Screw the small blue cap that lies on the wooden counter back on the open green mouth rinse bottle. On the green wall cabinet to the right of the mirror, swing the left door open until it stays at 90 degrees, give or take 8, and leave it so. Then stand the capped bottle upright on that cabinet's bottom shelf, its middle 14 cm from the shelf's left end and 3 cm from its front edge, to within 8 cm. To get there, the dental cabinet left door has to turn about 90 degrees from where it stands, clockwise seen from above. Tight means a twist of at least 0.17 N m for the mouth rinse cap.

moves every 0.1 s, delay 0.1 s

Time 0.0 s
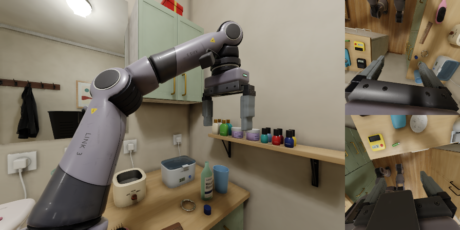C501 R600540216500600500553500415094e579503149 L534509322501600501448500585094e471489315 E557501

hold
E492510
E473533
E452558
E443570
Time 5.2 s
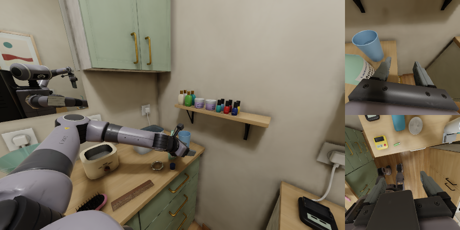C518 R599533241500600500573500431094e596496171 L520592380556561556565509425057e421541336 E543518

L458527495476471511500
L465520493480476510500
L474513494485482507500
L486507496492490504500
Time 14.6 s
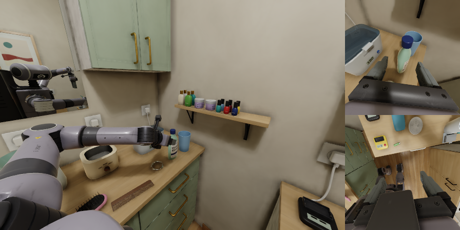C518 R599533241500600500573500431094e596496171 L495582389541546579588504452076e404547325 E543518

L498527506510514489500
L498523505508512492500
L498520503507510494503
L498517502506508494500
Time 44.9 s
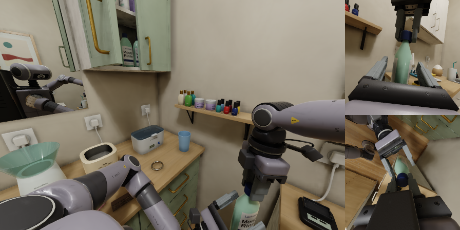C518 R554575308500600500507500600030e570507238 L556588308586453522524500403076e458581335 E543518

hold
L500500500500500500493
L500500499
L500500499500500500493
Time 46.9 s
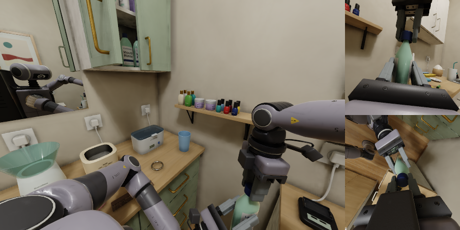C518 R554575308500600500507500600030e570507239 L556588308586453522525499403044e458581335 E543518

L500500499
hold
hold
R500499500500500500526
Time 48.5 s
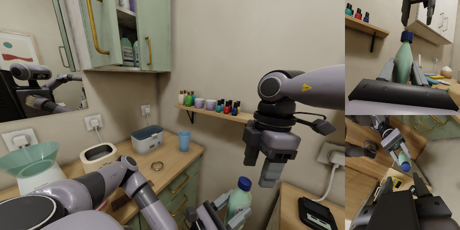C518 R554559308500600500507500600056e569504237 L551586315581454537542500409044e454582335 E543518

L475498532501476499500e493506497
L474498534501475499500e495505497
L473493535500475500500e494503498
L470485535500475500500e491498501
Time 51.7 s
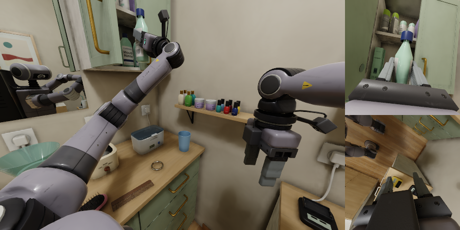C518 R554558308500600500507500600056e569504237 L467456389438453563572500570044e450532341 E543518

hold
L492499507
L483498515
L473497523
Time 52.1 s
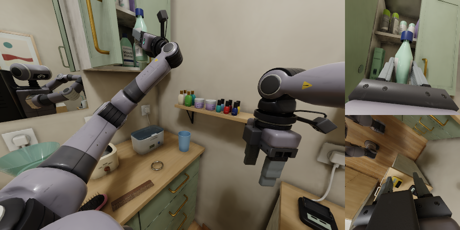C518 R554558308500600500507500600056e569504237 L464456392438453563572500570044e448532341 E543518

L469496527
L466495529
L466496529
L468497528
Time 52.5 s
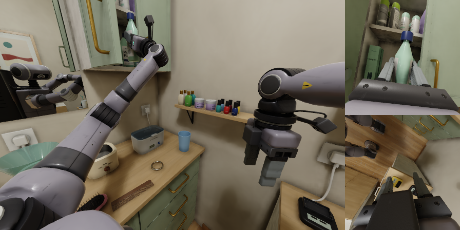C518 R554558308500600500507500600056e569504237 L450455404438453563572500570044e443532341 E543518

L469499526
L471500524e491496498
L474501522
L477502519
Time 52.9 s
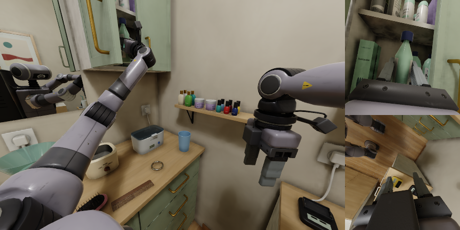C518 R554558308500600500507500600056e569504237 L438455415438453563572500570044e440531340 E543518

L482504516
L487504511
L492503507
L496502503
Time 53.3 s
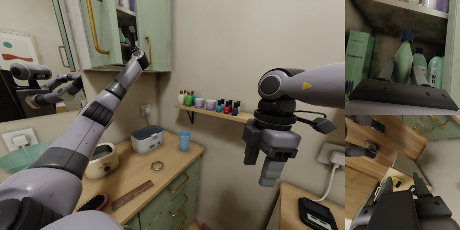C518 R554559308500600500507500600056e569504237 L432457421439453563572500570044e439531340 E543518

hold
hold
hold
hold
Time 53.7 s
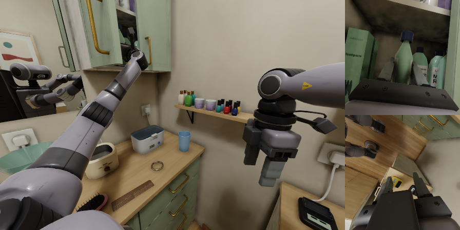C518 R554559308500600500507500600056e569504237 L431457421439453563572500570044e438531340 E543518

hold
L501498499
hold
hold
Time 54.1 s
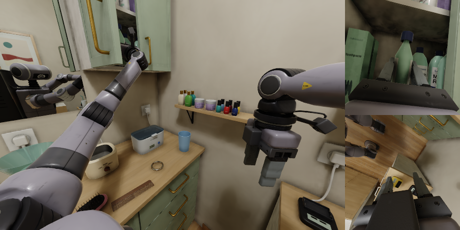C518 R554559308500600500507500600056e569504237 L432457421439453563572500570044e438531340 E543518

hold
L500500500
L500502500
L500504500
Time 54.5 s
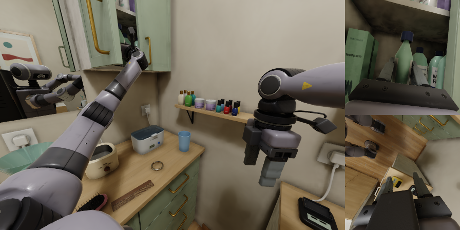C518 R554559308500600500507500600056e569504237 L432457421439453563572500570044e438532340 E543518

L500504500
L500504500
L500503499
L500503499
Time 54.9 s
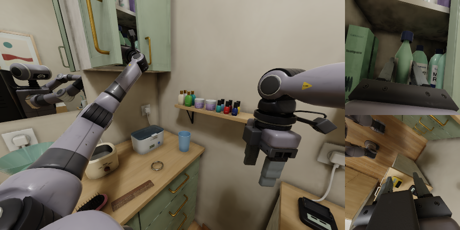C518 R554559308500600500507500600056e569504237 L432459421439453563572500570044e437533340 E543518

L500502500
L500503500
L500499500
hold
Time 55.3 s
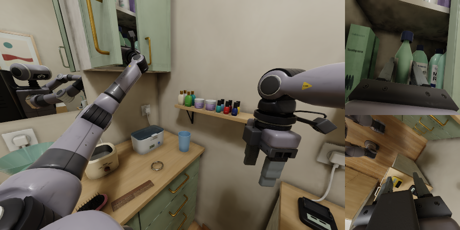C518 R554559308500600500507500600056e569504237 L432460421439453563572500570044e437533340 E543518

hold
hold
hold
hold
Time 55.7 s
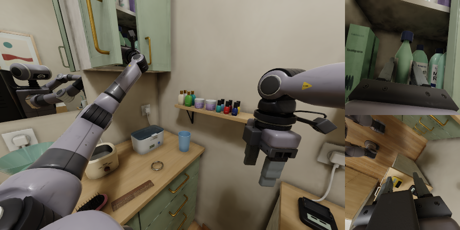C518 R554559308500600500507500600056e569504237 L432459421439453563572500570044e437533340 E543518

L500500500500500500520
hold
hold
hold
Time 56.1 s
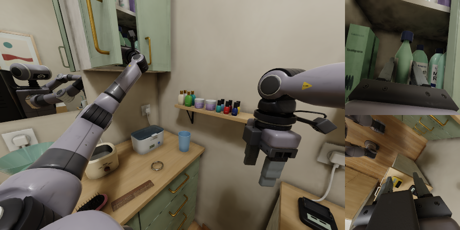C518 R554559308500600500507500600056e569504237 L432459421438453563572500570045e437533340 E543518

hold
hold
L503500498
L507500493
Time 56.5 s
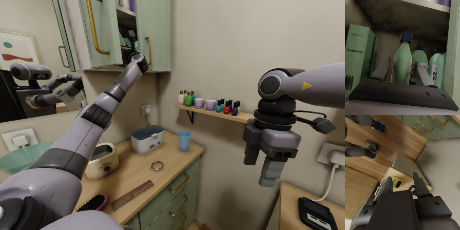C518 R554559308500600500507500600056e569504237 L432459420439453563572500570064e437533340 E543518

L513500487
L518500482
L522501478
L525503476
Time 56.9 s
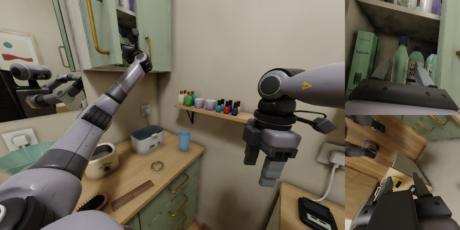C518 R554559308500600500507500600056e569504237 L439460413439453564572500569064e437535340 E543518

L529505475
L533507473
L535509472
L535510472
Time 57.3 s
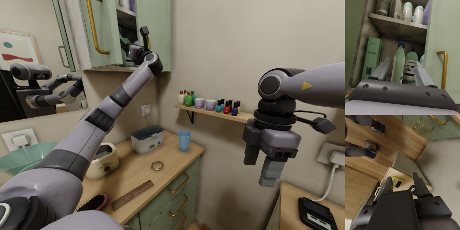C518 R554559308500600500507500600056e569504237 L452463402439453564572500569064e439537341 E543518

L531509474
L526507479
L516504486e507498501
L507502494e502497500
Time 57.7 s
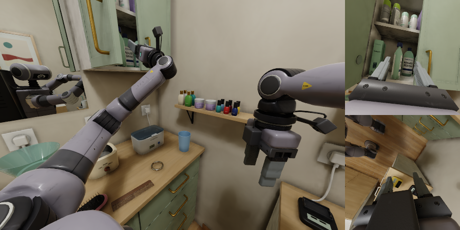C518 R554559308500600500507500600056e569504237 L463466393439453564572500569064e444538342 E543518

hold
hold
hold
hold
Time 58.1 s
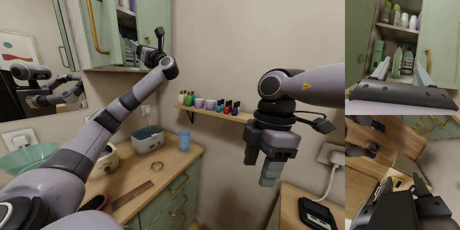C518 R554559308500600500507500600056e569504237 L463466392438453564572500570064e444537342 E543518

hold
hold
L499500501
hold
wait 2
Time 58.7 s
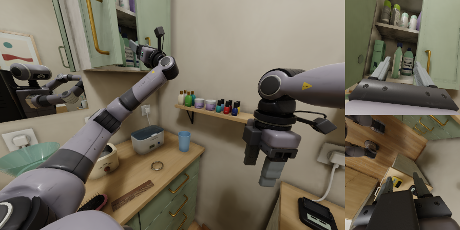C518 R554559308500600500507500600056e569504237 L463466393438453563572500570064e443537342 E543518

hold
hold
hold
hold
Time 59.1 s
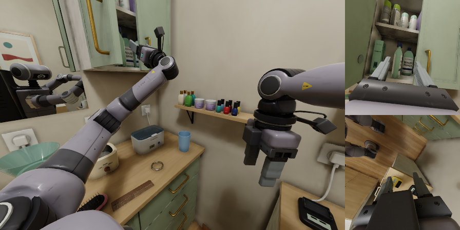C518 R554559308500600500507500600056e569504237 L463466393438453563572500570064e443537342 E543518

hold
hold
hold
hold
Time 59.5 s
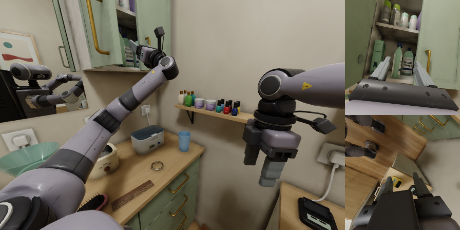C518 R554559308500600500507500600056e569504237 L463466393438453563572500570064e443537342 E543518

done
